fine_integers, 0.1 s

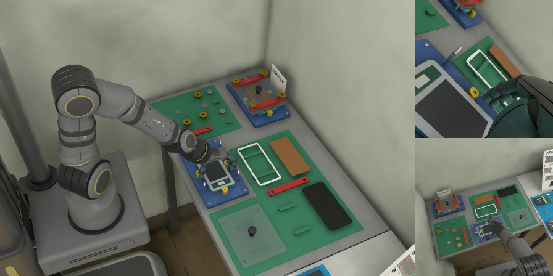R 405 15 839, 0 0 -100, 100 5 0, 78, tips 12 -6 104, 17 85 105, 3 85 105. Base. Camera 89 -765 1923, 23 62 -75, 94 -35 0
40539,1529,83878,21562,22764,-13,7803,1232,-596,10424,1743,8480,10497,335,8455,10527,0,0,0

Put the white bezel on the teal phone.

42264,1225,86176,21530,22760,19,7831,1234,-669,10423,1744,8544,10507,330,8421,10530,-1,2,0
